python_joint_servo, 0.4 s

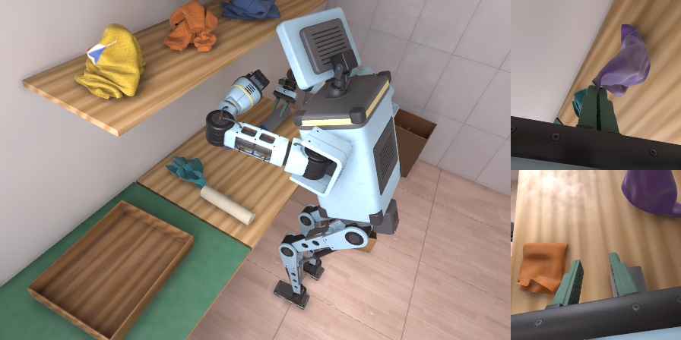R joints 49 54 -18 115 -83 84 126, 429 -234 152, 0 69 -72, 100 2 1, 37. L joints 121 18 -85 107 60 -94 12, 542 24 270, 57 1 -82, -79 -26 -55, 2. Torso joints 398. Base. Camera -139 1115 1149, 31 -65 -69, -85 -51 10
right.servo_j([0.863, 0.938, -0.320, 2.009, -1.441, 1.464, 2.204])
right.gripper.move(0.037)
left.servo_j([2.112, 0.316, -1.481, 1.866, 1.054, -1.644, 0.203])
left.gripper.move(0.002)
torso.move(0.398)
base.move(0.000, 0.000, 0.000)

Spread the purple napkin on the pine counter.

right.servo_j([0.771, 0.895, -0.246, 1.990, -1.325, 1.381, 2.143])
left.servo_j([2.199, 0.340, -1.428, 2.036, 1.088, -1.755, 0.258])
left.gripper.move(0.001)
